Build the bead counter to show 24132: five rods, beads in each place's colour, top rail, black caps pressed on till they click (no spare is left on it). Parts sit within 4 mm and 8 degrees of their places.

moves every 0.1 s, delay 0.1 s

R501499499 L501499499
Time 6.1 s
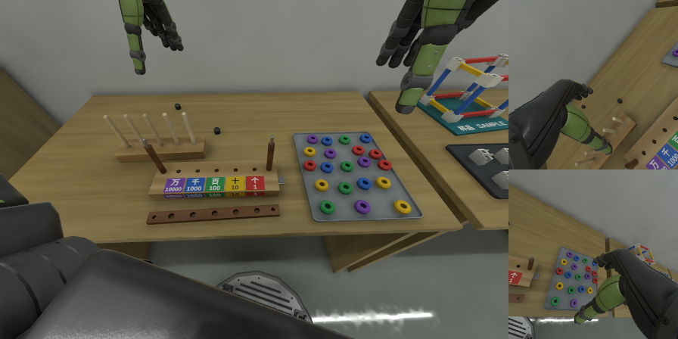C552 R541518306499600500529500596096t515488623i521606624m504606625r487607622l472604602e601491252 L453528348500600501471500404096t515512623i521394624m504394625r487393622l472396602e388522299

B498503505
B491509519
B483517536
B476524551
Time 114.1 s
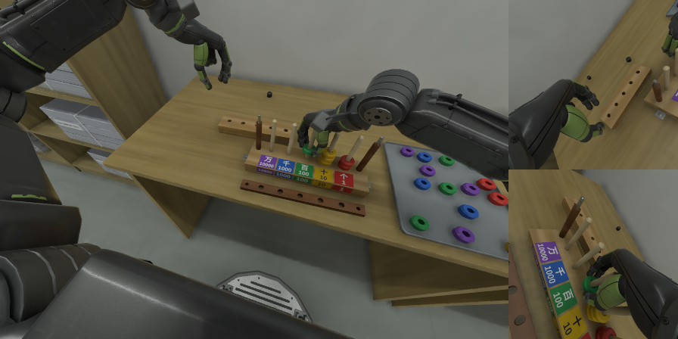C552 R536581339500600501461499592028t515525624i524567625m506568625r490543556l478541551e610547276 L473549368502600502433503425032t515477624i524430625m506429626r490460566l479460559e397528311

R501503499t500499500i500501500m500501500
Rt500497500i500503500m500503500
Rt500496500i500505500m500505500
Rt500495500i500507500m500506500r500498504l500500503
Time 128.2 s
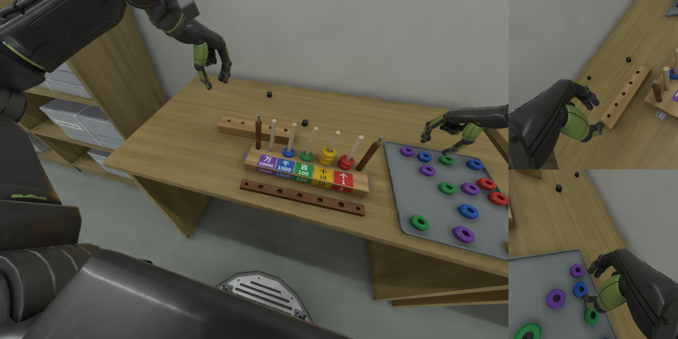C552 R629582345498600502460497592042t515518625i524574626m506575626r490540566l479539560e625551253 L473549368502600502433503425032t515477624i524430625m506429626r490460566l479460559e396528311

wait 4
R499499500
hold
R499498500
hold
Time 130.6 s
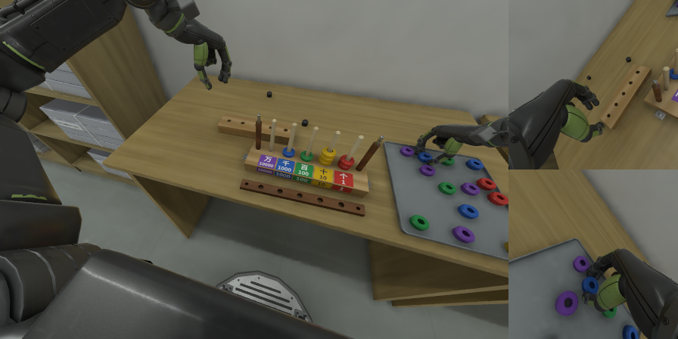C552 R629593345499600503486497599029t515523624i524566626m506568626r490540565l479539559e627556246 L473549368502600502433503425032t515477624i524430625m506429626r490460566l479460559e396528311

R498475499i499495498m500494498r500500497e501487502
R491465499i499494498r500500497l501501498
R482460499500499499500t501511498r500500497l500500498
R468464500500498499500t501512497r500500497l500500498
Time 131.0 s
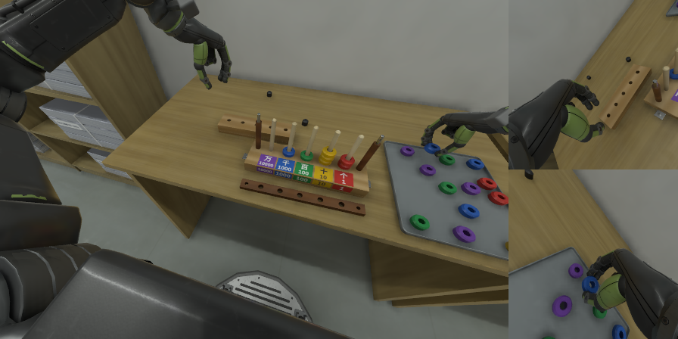C552 R626582345499600503486497599028t515524625i524566625m506568625r490540561l479540556e627551247 L473549368502600502433503425032t515477624i524430625m506429626r490460566l479460559e396528311

R458473499500497500500m500493498r500500497l500500498
R453478499500497500500l500501498
R453478499500497501500t501514497i499493499r500501498l500501498
R453478498500496501500t501515496i499493498m500492497l500501498
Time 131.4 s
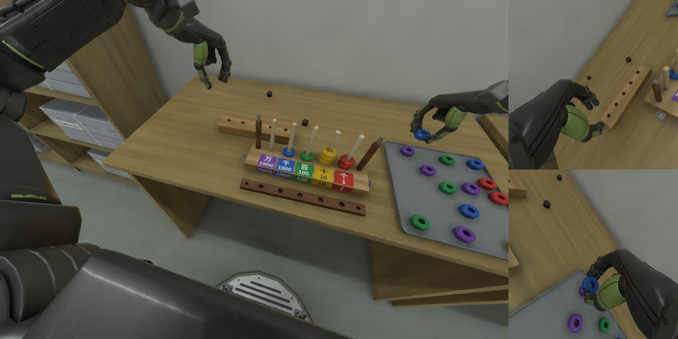C552 R608570345500600503481497598028t515524624i524566625m506568626r491540558l479540553e626547249 L473549368502600502433503425032t515477624i524430625m506429626r490460566l479460559e396528311

R453478498500496500500r499501499
R452478499500496500500r499501499l500501499e492488517
R453479498500496500500e491488518
R453480498500496501500e490489518
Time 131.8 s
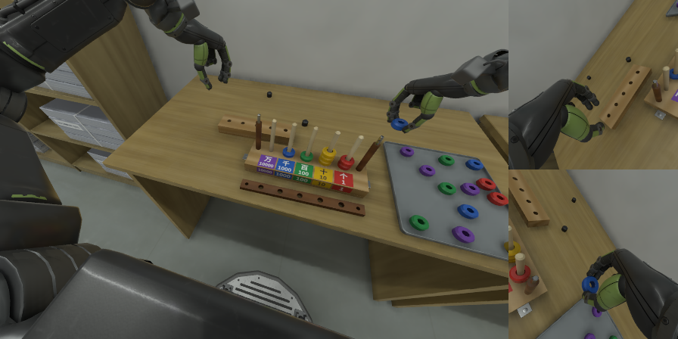C552 R587562344500600503475497597028t515524624i524566625m507568625r490541557l478542551e624544256 L473550368502600502433503426032t515477624i524430625m506429626r490460566l479460559e396529311

R452482498500495501500r500502499e488490520
R451484498500495500500e486488521
R451485498500496500500e484488522
R451487498500496501500
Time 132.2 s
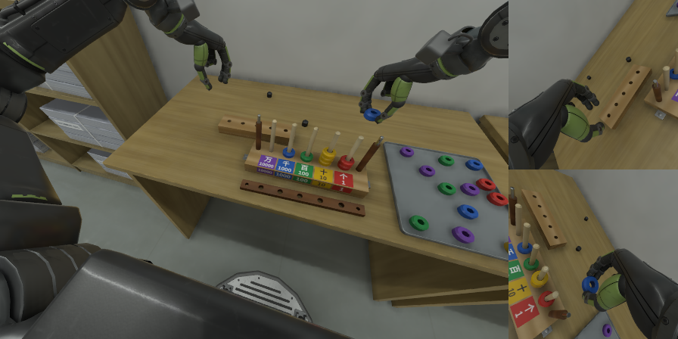C552 R566555344500600502469498595028t515524624i524566625m507568625r490543556l478542551e619539264 L473550368502600502433503425032t515477624i524430625m506429626r490460566l479460559e396528311

R450489498501496501500
R450492498501497500500
R450494498500497500500
R451496497500497500500
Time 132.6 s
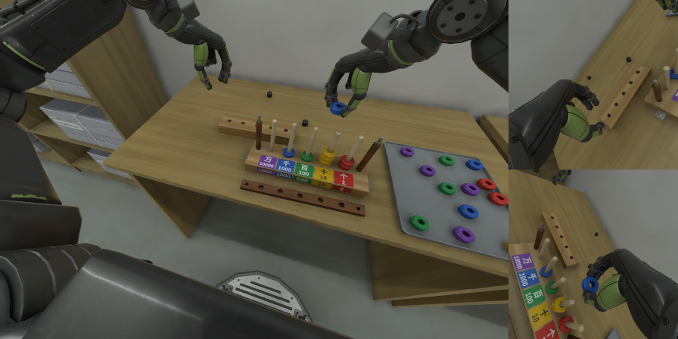C552 R544551343499600503464497593028t515524624i524566625m507568625r490543556l478542551e610534275 L473549368502600502433503425032t515477624i524430625m506429626r490460566l479460559e397528311

R455498497500497501500
R464499498e479492515
R476499498
R488498498
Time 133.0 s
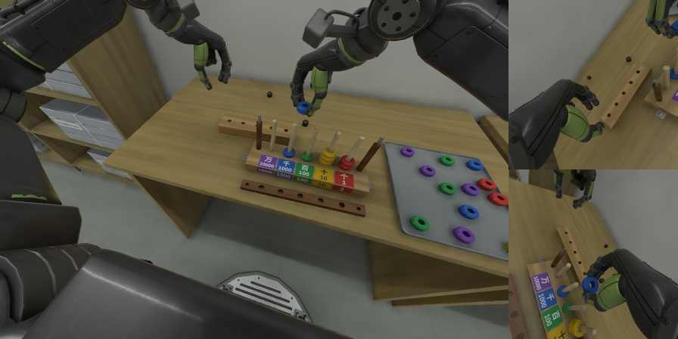C552 R526551343499600502461498592028t515524624i524566625m507568625r490543556l478542551e599531283 L474550368502600502433503425032t515477624i524430625m506429626r490460566l479460559e397528311

hold
R501499499
hold
hold
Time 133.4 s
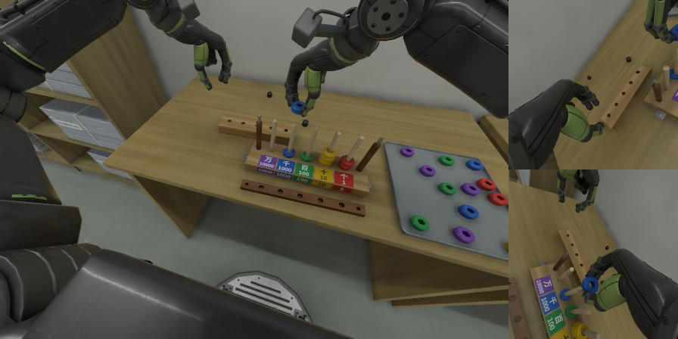C552 R524551343498600502461497592028t515524624i524566625m507568625r490543556l478542551e597530285 L474550368502600502433503425032t515477624i524430625m506429626r490460566l479460559e397528311

hold
R501499498
R502499498
hold
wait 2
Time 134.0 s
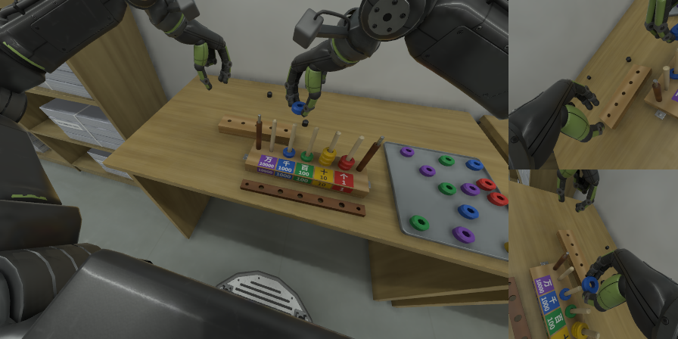C552 R525551343498600502461497592028t515524624i524566625m507568625r490543556l478542551e598530284 L474550368502600502433503425032t515477624i524430625m506429626r490460566l479460559e397528311

R500507499
R500515500
R500518500
R500518499
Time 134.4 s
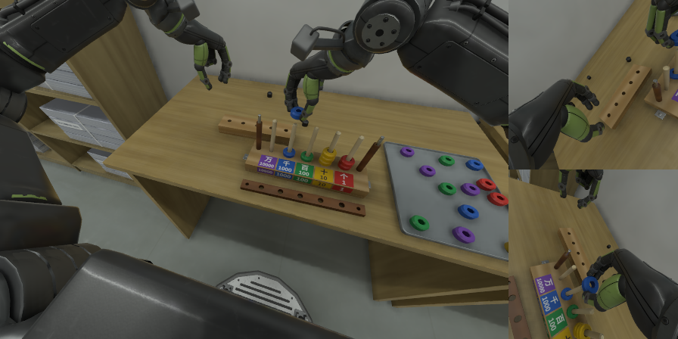C552 R524555343498600502461497592028t515524624i524566625m507568625r490543556l478542551e598532285 L474550368502600502433503425032t515477624i524430625m506429626r490460566l479460559e397528311

R500519498
R501520498
R501525498
R501531499
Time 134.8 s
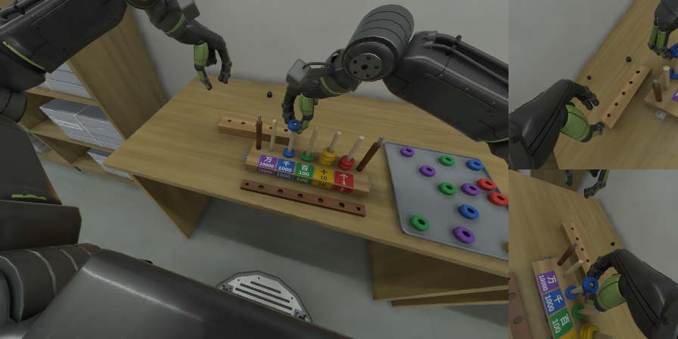C552 R524564343499600502461497592028t515524624i524566625m507568625r490543556l478542551e599537285 L474550368502600502433503425032t515477624i524430625m506429626r490460566l479460559e397528311

R500533499
R500532499
R500527498e503512498
R501520498t501511497i500495499m499494498
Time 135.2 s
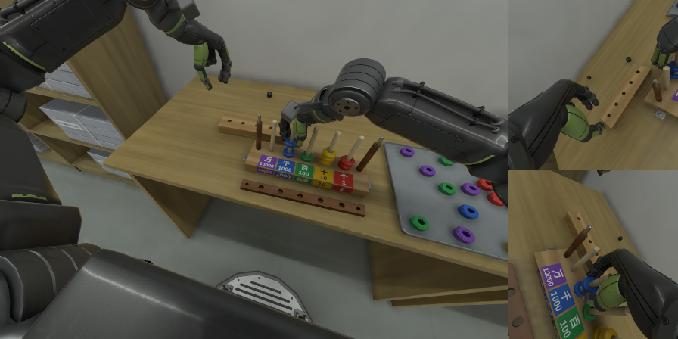C552 R524579343499600502461498592028t515524624i524566625m507568625r490543556l478542551e601546284 L474550368502600502433503425032t515477624i524430625m506429626r490460566l479460559e397528311

R501510499t500504500i500498500m500498500
R500503499t500499500i500501500m500501500
R500500499t500497500i499503500m500503500
Rt500496500i500505500m500505500
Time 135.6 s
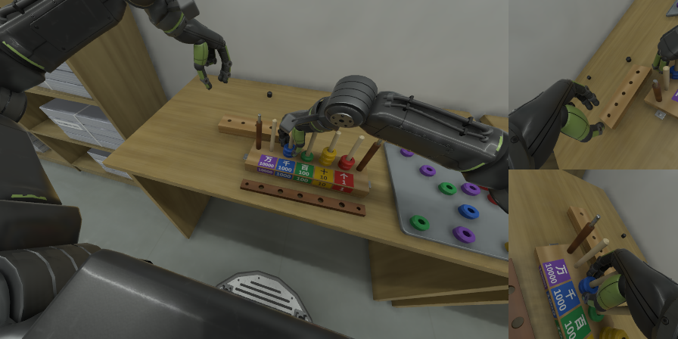C552 R524583343499600502461497592031t515522624i524567625m506569626r490543556l478542551e601548284 L474549368502600502433503425032t515477624i524430625m506429626r490460566l479460559e397528311

Rt500495500i500507500m500506500r500498504l501498502
Rt500497500m500504500r500499503l500499502
Rt500499500r500498506l500498505
R501497499r500500504l500499504
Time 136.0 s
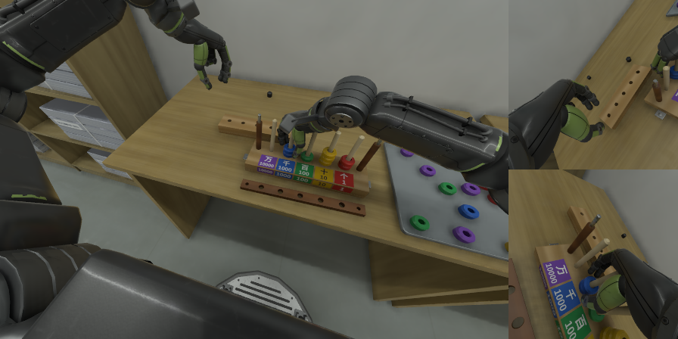C552 R524583343499600502461497592042t515518624i524574625m506575626r490542559l478541553e601548284 L474549368502600502433503425032t515477624i524430625m506429626r490460566l479460559e397528311

R501486499r500500504
R501473499r500500502l501500502
R501461499r500500502
R501451499500500499500r500500502l500500502
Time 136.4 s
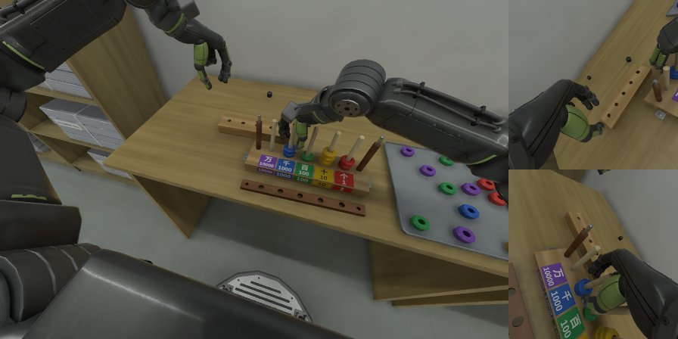C552 R524576343499600502461497592042t515518624i524574625m506575626r490541564l479539557e601545284 L474549368502600502433503425032t515477624i524430625m506429626r490460566l479460559e397528311

R502447499l500500502
R505449498r500499501
R520461492500499500500r500499501e510481489
R536475485e524491479
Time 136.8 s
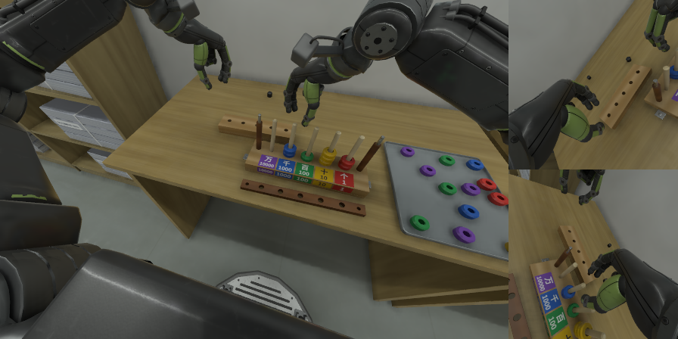C552 R526554342499600502461498592042t515518624i524575625m506575626r490541566l478539559e599534285 L474549368502600502433503425032t515477624i524430625m506429626r490460566l479460559e397528311

R547487481500498500500e532502472
R550496479500498500500e534509468
R550500479500498500500e532511466
R550500479500498500500e529510464
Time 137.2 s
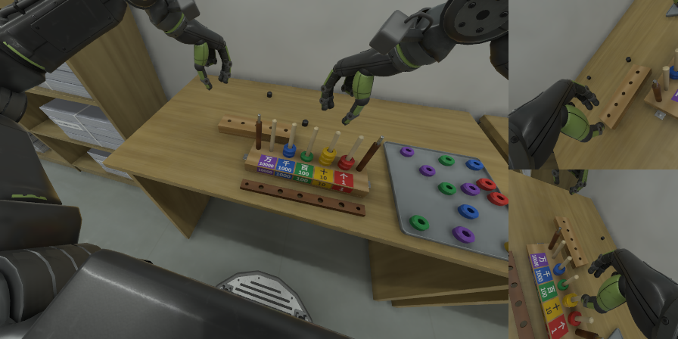C552 R546550334499600503458497591042t515518624i524575625m506575626r490540566l478539560e611534273 L474549368502600502433503426032t515477624i524430625m506429626r490460566l479460559e397529311

R550502479499498500500e527510461
R549504479499497500500
R549507479500497500500
R549510480500497500500
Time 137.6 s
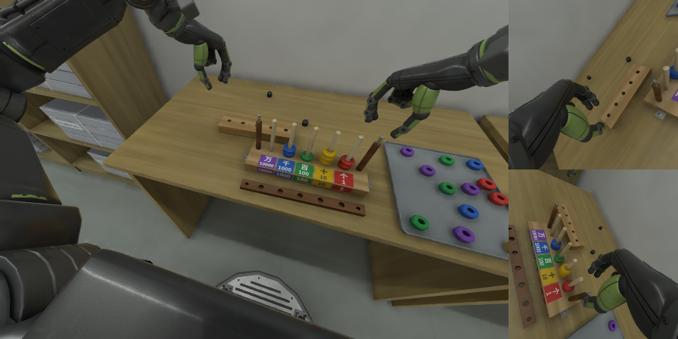C552 R567551325499600503455497589042t515518624i524575625m506575626r490540566l478539560e623538256 L473549368502600502433503425032t515477624i524430625m506429626r490460566l479460559e396529311

R548514480499497499500
R547516480499497499500
R546519480500498500500
R544521481500498500500
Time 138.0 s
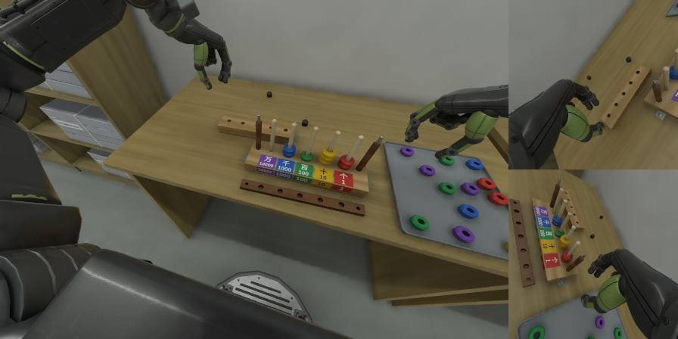C552 R588558317499600502451497587042t515518624i524575625m506575626r490540566l478539560e630544238 L473549368502600502433503425032t515477624i524430625m506429626r490460566l479460559e396528311

R543524481500497500500
R543525482500497500500
R543526482499498499500
R542525482499498499500
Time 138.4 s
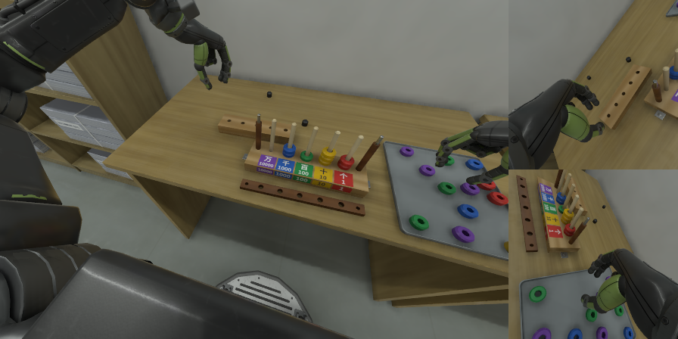C552 R608569309498600503448497585042t515518624i524575625m506575626r490540566l478539560e632547221 L473549369502600502433503425032t515477624i524430625m506429626r490460566l479460559e396528311

R541525482500498500500
R539524483500498500500
R531519486
R521512490
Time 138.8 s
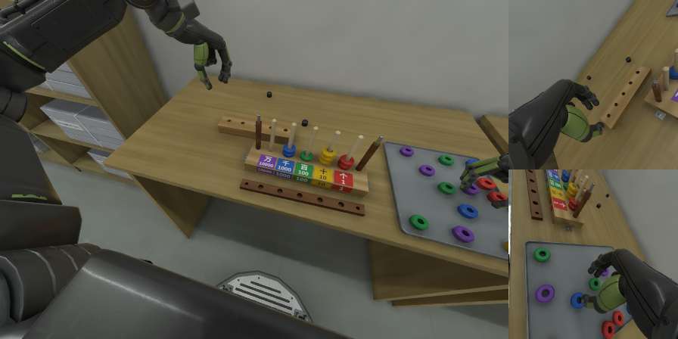C552 R625580302498600502445497584042t515518624i524575625m506575626r490540566l478539560e631548212 L473549369502600502433503425032t515477624i524430625m506429626r490460566l479460559e396528311

R510505495
R502501498
hold
hold
hold
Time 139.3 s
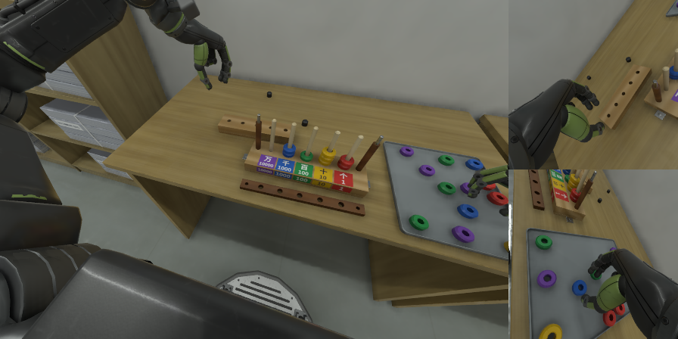C552 R630582300498600502445497584042t515518624i524575625m506575626r490540566l478539560e631548209 L473549369502600502433503425032t515477624i524430625m506429626r490460566l479460559e396528311

hold
R498498501
hold
R498499500
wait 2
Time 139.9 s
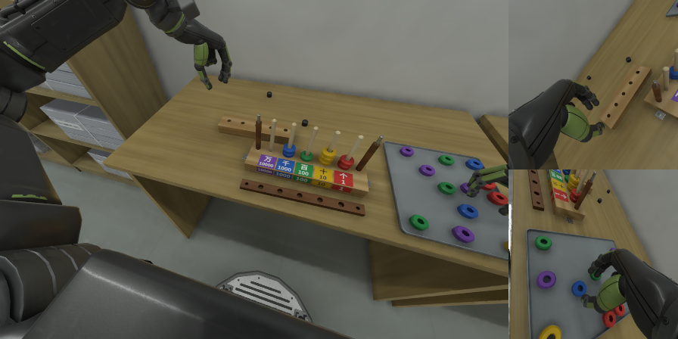C552 R629582300499600502445497584042t515518624i524575625m506575626r490540566l478539560e631548210 L473549369502600502433503425032t515477624i524430625m506429626r490460566l479460559e396528311

R499507499
R499515498
R498520498
R498521498
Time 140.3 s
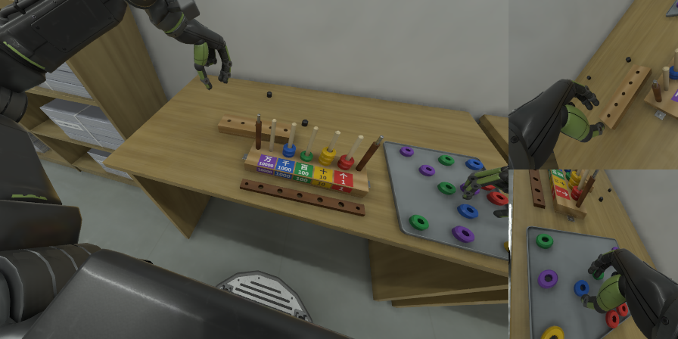C552 R629586300499600502445497584042t515518624i524575625m506575626r490540566l478539560e631548209 L473549369502600502433503425032t515477624i524430625m506429626r490460566l479460559e396528311

R499517499
R500512500t500505500i500495500m500494500
hold
R499500499t500505500i500495500m500494500
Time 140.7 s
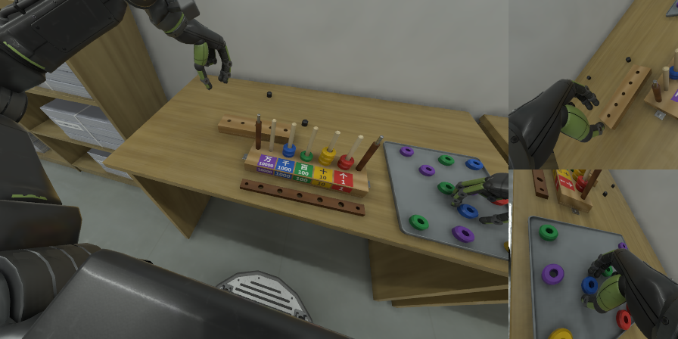C552 R629594300498600502446497584039t515519624i524573625m506574626r490540566l478539560e630548208 L473549369502600502433503425032t515477624i524430625m506429626r490460566l479460559e396528311

Rt500504500i500495500m500494500
Rt500499500i500495500m500499499
Ri500495500m500500499
Ri500497500
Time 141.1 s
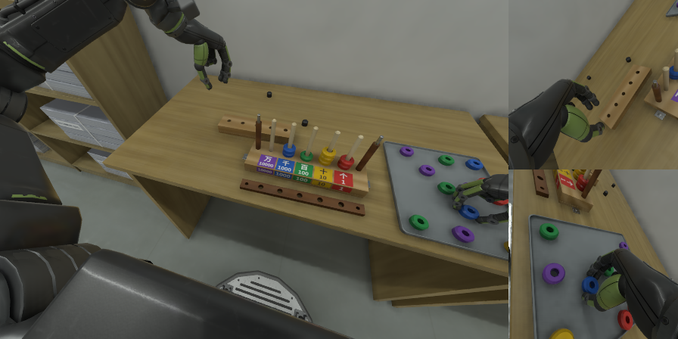C552 R629594300498600502445497584031t515522625i524567625m506569626r490540566l478539560e630548208 L473549369502600502433503425032t515477624i524430625m506429626r490460566l479460559e396528311

R499497500t501508498i499499499m500496499r500500499
R499487500t501512498i499498499m500494499r500500497l500500497
R498475500t501509498i499498499m500496499l501500497
R493464503t500509499i500496499m500495499r500500497
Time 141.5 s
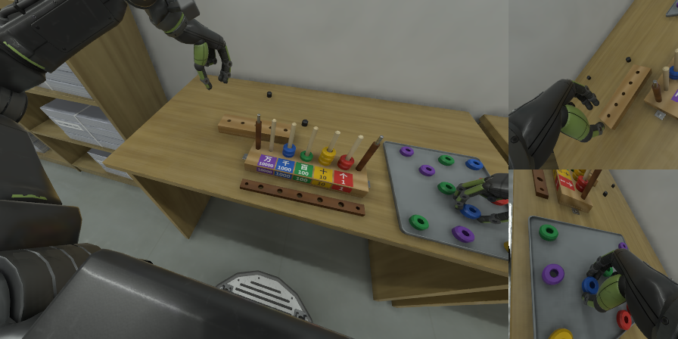C552 R629592300499600502445497584030t515523624i524566625m506568625r490540565l478539559e630548208 L473549369502600502433503425032t515477624i524430625m506429626r490460566l479460559e396528311

R486458506t500510498m500494498r500500497l501501498
R476459510t500511498l501500498e502496513 Le500500500
R466464514500501500500r500500497l500500498
R462467516500502500500i499496499l500500498
